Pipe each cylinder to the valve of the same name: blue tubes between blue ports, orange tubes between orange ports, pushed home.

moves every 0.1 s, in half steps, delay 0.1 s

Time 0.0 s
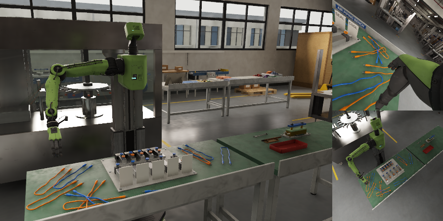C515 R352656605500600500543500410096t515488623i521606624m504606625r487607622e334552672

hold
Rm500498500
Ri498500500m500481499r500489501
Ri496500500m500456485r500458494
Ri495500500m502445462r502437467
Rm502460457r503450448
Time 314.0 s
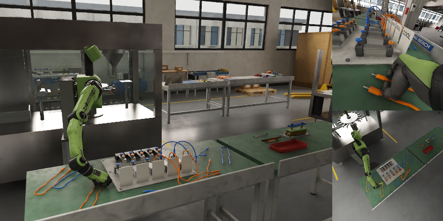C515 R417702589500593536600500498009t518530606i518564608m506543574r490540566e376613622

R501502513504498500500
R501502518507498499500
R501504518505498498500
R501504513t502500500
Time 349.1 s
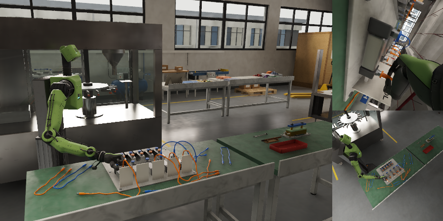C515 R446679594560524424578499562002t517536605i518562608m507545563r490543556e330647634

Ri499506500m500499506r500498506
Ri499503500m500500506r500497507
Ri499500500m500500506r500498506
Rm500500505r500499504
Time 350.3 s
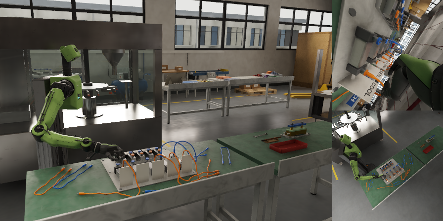C515 R440663602571520433567511574010t517529606i517565608m507544574r490540566e319632621

R496456509485488504500
R498468505489490504500
R498482504492494503500
R501492503
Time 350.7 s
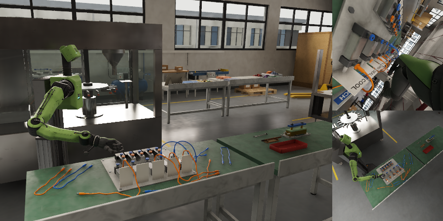C515 R440656603575517436561519577010t517529606i517565608m507544574r490540566e319624616

hold
hold
hold
R502496496506506501500t500501500i500499500
R501492494513514501500
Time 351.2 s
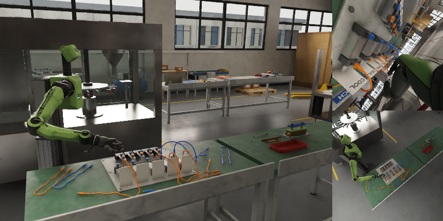C515 R440656603575516436561520577010t517529606i517565608m507544574r490540566e319623615

R501488492519522502500
R500486491523526502500
R500486491524528500500
R498486490525528498500
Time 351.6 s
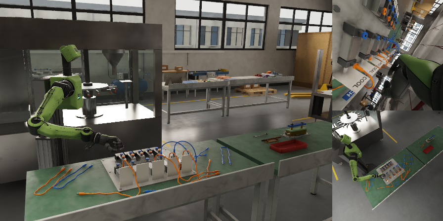C515 R439654601565526429571511569009t518530606i517565608m507544574r490540566e320622615

R497488492523526497500
R498488495519522497500
R498490495514516498500
R499492497510510498500
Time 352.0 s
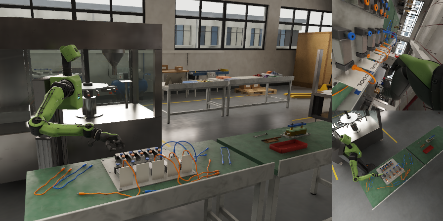C515 R438652599551538423584498555009t518530606i517565608m507544574r490540566e322623615

R500496500504506500500
R500500500
R500500500500500500500
hold
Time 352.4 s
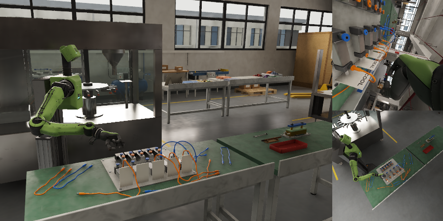C515 R438651598548541422586495550009t518530606i517565608m507544574r490540566e322622615

B501500500
B506500501
B516500502
B528500501
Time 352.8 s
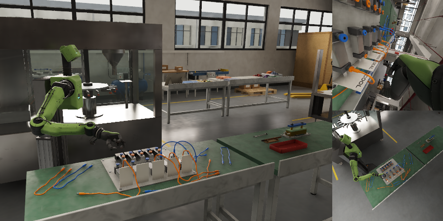C515 R441650600549541423586495552009t518530606i517565608m507544574r490540566e324622615

B540499497
B549499497
B556499501
B561499503
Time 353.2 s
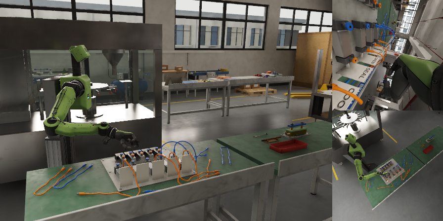C515 R467651602551541424584495554009t518530606i517565608m507544574r490540566e350622614

B564499504
B564499506
B562499507
B558499508
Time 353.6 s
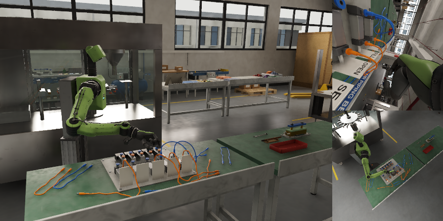C515 R498651604552541425583495556009t518530606i517565608m507544574r490540566e381622614

B551498508
B544498507
B534498508
B523499508
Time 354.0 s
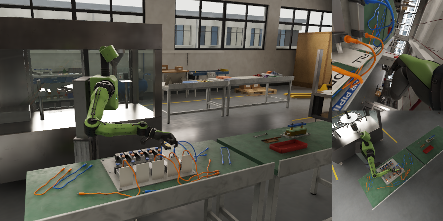C515 R518651606553541426582495557009t518530606i517565608m507544574r490540566e399622614

R496498500 B510498506
hold
hold
hold
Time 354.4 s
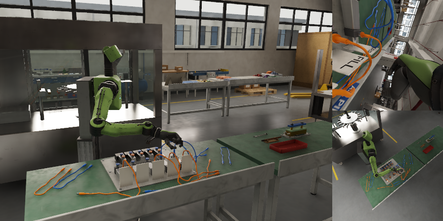C515 R523651607554541427582495558009t518530606i517565608m507544574r490540566e407622614

hold
hold
hold
hold
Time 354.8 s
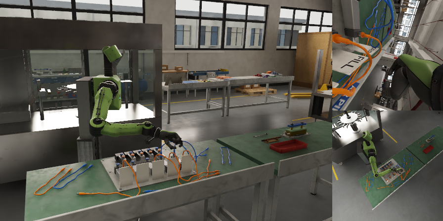C515 R524651607554541427582495558009t518530606i517565608m507544574r490540566e407622614

R495500491504508502500 B500500500
R492504483507516503500
R487506475509524504500
R483508469512530503500
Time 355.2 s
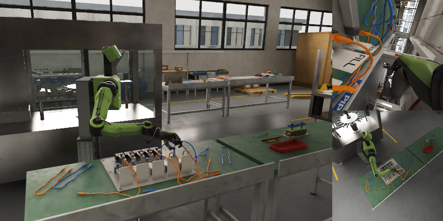C515 R521652604545545423587494548009t518530606i517565608m507544574r490540566e407623614

R481506465513534501500
R480506467513534501500
R479506469513534501500
R477506468513534501500
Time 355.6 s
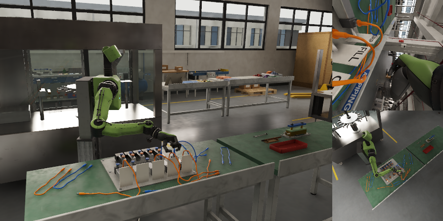C515 R516654596524554419597491524009t518530606i517565608m507544574r490540566e409625615

R475504467512534499500
R475504467512534499500
R477504468512534499500
R476504470510534498500
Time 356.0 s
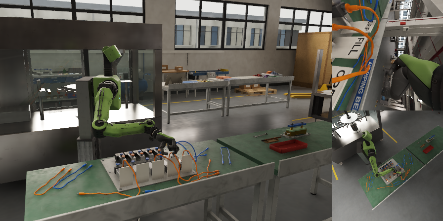C515 R510656589504561421599490497009t518530606i517565608m507544574r490540566e411626616

R475502472511534496500
R474504471511534496500
R474506471511534496500
R475508473511534496500
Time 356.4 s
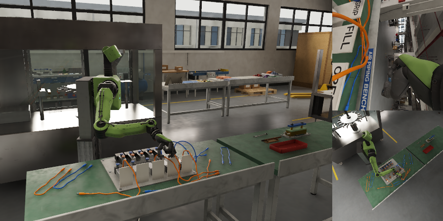C515 R504657584488567427596488474009t518530606i517565608m507544574r490540566e413627617

R476508476511532494500
R477510477510532493500
R477512477510534493500
R477516479511534494500
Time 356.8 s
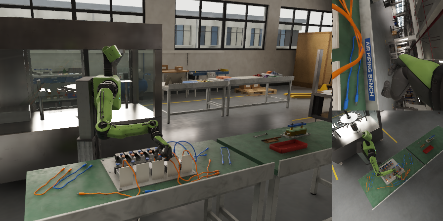C515 R498660578473574439584487447009t518530606i517565608m507544574r490540566e416629618

R478518481510532493500
R478520481510532491500
R479522484510534491500
R479524484510534491500
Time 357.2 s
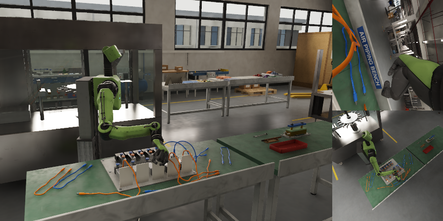C515 R493664575465580452569487429009t518530606i517565608m507544574r490540566e419630620

R479526484510532493500
R478532486508532492500
R477536488509534491500
R476540489508534492500
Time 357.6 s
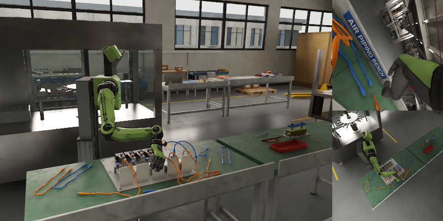C515 R488672572459586470545490411009t518530606i517565608m507544574r490540566e423633622

R474548490508534492500
R472554490507532494500
R470558493506530496500
R469558495506526496500
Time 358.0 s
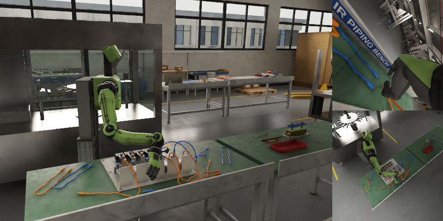C515 R482684571457589485521494402009t518530606i517565608m507544574r490540566e426636625

R475548498503520497500
R483534499502512496500
R491516500501506498500
hold
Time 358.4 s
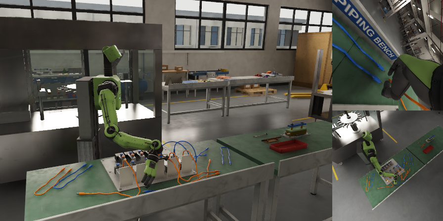C515 R478692570458590492510496401009t518530606i517565608m507544574r490540566e427637627

R500500500
R500500500
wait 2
R506514505503498497500
R514528508504496495500
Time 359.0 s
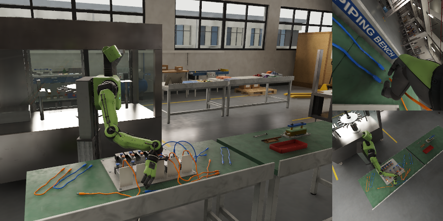C515 R478694571459591492511497401009t518530606i517565608m507544574r490540566e427638628

R514532508505496494500
R511528505502496495500
R505522502502498496500
R501518503502500496500
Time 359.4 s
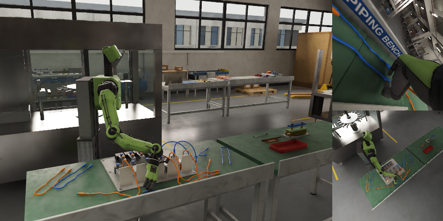C515 R480700572462592494513499401009t518530606i517565608m507544574r490540566e429639630

R499512502
R500508500
R500504500
hold
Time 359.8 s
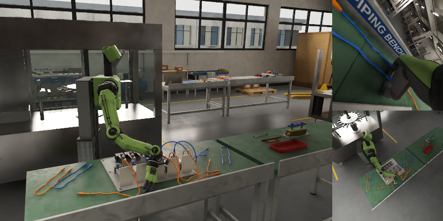C515 R480702572463593494513499401009t518530606i518564608m507544574r490540566e429640630

R500502500500498500500
Ri500499500
R500502500500500500500t500503500i501496500
Rt500504500i501495500
Rt500504500
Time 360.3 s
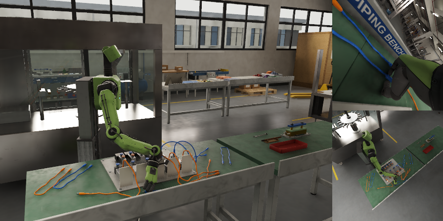C515 R480702572464593494513499401007t518531606i518563608m507544574r490540566e429640630

Ri500495500
Rt500502500i500495500
Ri500495500
Rt500498500i500499500
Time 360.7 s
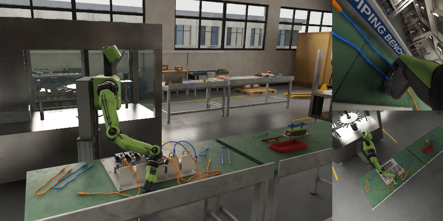C515 R481702572464593494513499401002t517534607i518559608m507544574r490540566e429640630

Rt501509494i502490494m500500499r500501498
Rt503520486i505481486m500500497r500500497
Rt504527480i506476480r500500497
Rt504525483i506476481m500500497r500500497
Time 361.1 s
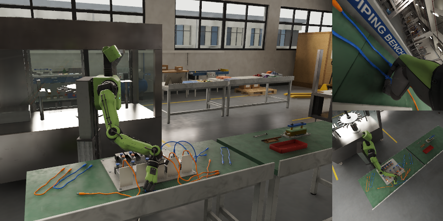C515 R481702572464593494513499401000t518537604i519557607m507544572r490540564e429640630

Rt503523486i505477483m500500497r500500497
R500498500t503519489i505479486m500500497r500500497
R500482500499500502500t504522486i506477483m500500497r500500497
R500462500496502505500m500500497r500501497
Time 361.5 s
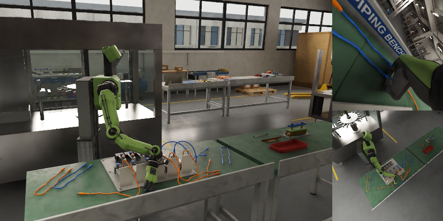C515 R481702572464593494513499401000t517538604i519557607m507544568r490540561e429640630

R499446502494502504500t503518489i504480486m500500497r500501497
R499442502494502504500t503514492i504483489m500500497r500501497
R500450500496502505500t502510495i503487492m500500497
R500466500r500501498
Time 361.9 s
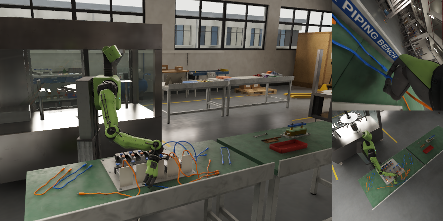C515 R480692572461592491512495401000t517537605i519557607m507544565r490541557e427638628

R500482500499500502500m500501498r500502499
hold
hold
hold
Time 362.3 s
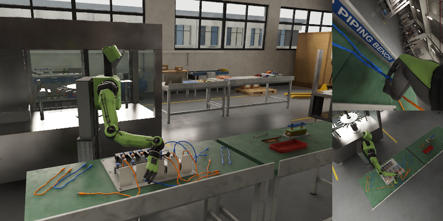C515 R480687572459591490512494401000t518537605i518557607m507545562r490543555e427636626

hold
hold
hold
hold
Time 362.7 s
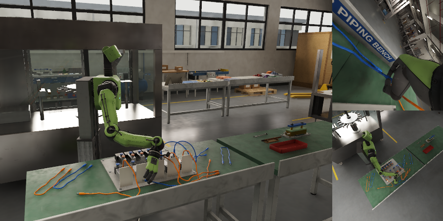C515 R480687572459591490512494401000t518537605i518557607m507545562r490543555e427636626

R495478491499498506500
R491454481497496512500
R489432471497494516500
R482416466497494521500
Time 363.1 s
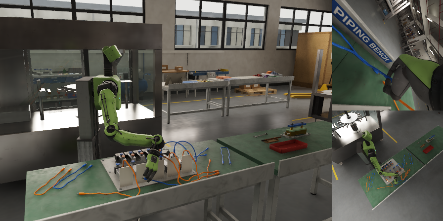C515 R479680569454588488514494401000t518537605i518557607m507545562r490543555e427633624

R480408462497494523500
R479408464497492521500
R478408466497494521500
R477408468496494518500t502511496m500500501
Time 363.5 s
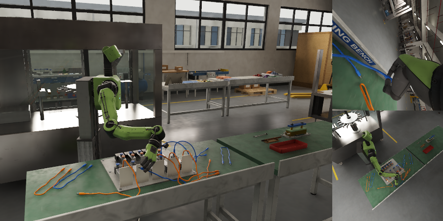C515 R474660561442579484521495402000t518537605i518557607m507545562r490543555e428624618

R476408470496494518500r500500501
R476408470497494516500i503487491
R475406472497494516500
R476410474498494514500
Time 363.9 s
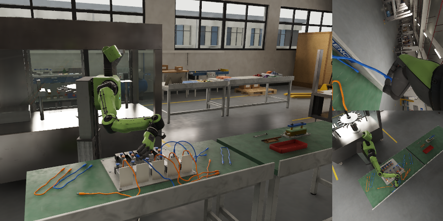C515 R469640554433571479525496403000t518536605i518557607m507545563r490543556e426614613

R480426480497496512500
R483444484497498507500
R487452485498498505500
R488454488498496505500
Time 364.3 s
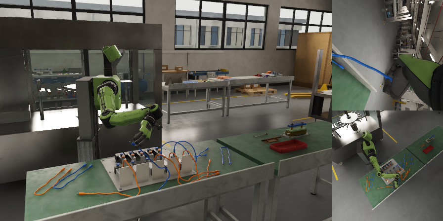C515 R465625549428566476528496404000t518536605i519557607m507545563r490543556e425609610

R487452490498496505500
R487452490498498505500
R485452489498498505500
R487452490498496505500
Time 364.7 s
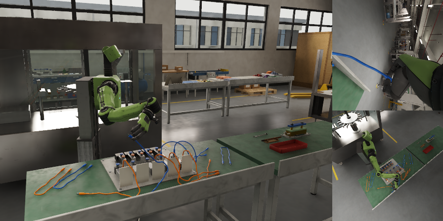C515 R462614546426562473531496405000t518536605i519557607m507545563r490543556e424602608

R487452490496496505500
R486448492497498503500
R478432490496498505500
R470414489494496508500
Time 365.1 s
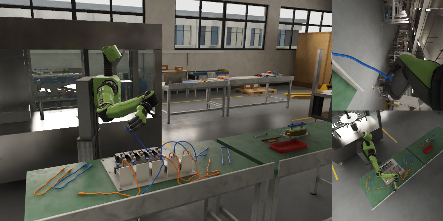C515 R458602544425559470533495406000t518536605i519557607m507545563r490543556e422596607

R464404488494496508500
R463406490495496506500
R461406494493496506500
R460406497491496505500t502512494i504485489
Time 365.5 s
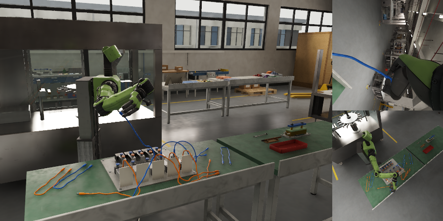C515 R451582541423553465537493407000t518536605i519557607m507545563r490543556e418587605

R458408501491496505500t502511495i503486490
R457410503491496505500
R454410506489496504500
R451410507488498503500
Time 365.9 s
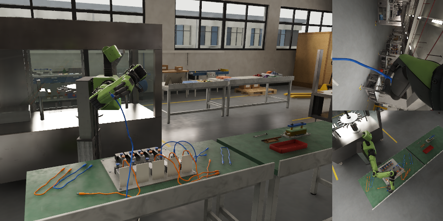C515 R441561541422548460540488409000t518536605i519557607m507545563r490543556e412578604

R452412509488498503500
R451416511488496503500
R452422514488496503500t501512494i503485489
R453428516489498506500t502515492i504483487
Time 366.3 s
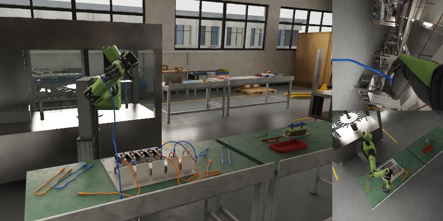C515 R430542543422542453543481412000t518536605i519557607m507545563r490543556e405571605

R456436515489498506500t502518490i504481485
R459442514489498504500t502518491
R464450512490498502500t502513494i504484488m500500499r500500499
R470458513490500502500t501511495i503485489
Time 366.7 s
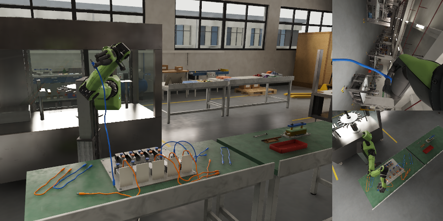C515 R422530546422536450545476414000t518537605i519557607m507545563r490543556e400567606

R475464511492500503500t502515493i504483487
R478470510493500501500t502518491i504481485
R483478508495500502500i504481485
R489484506t501513494i503484488
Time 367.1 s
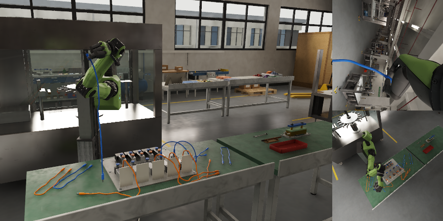C515 R415521548421532447545471416000t518537605i519557607m507545562r490543555e396564607

R493488506497500501500t501510496i503486490
R497492503
Rm500500501
hold
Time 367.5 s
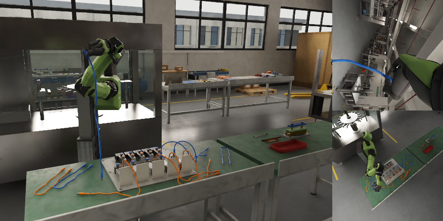C515 R414519549421530446546470416000t518536606i519557607m507545562r490543555e395564607

hold
hold
hold
R501500503
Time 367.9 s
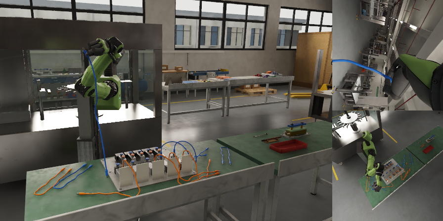C515 R414519549421530446546470416000t518536606i519557607m507545563r490543555e395564607

hold
hold
hold
hold
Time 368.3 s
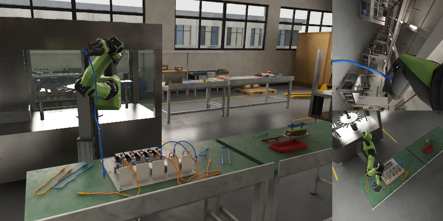C515 R414519549421530446546470416000t518536606i519557607m507545563r490543555e395564607

hold
hold
R502494501
R502482501e500484500
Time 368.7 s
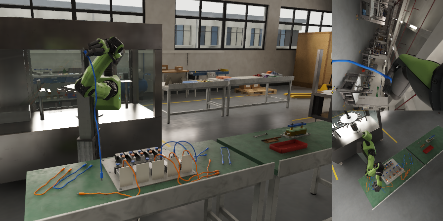C515 R414519549421530446546470416000t518536606i519557607m507545563r490543555e395564607

R501466503e500470500
R499458502e500462500
R499460502e500464500
R499474502e500476500
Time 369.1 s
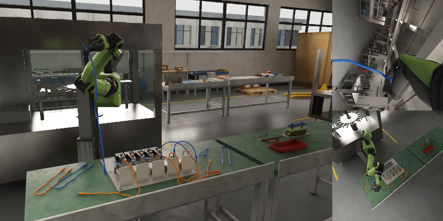C515 R414513549421530446546470416000t518536606i519557607m507545563r490543555e395558607

R502490501
hold
R500500500
hold
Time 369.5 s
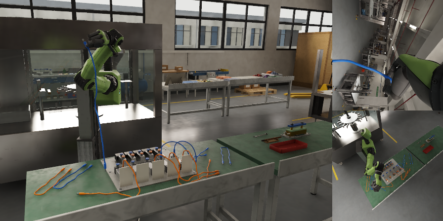C515 R414509549421530446546470416000t518536606i519557607m507545563r490543555e395554607

hold
hold
hold
hold
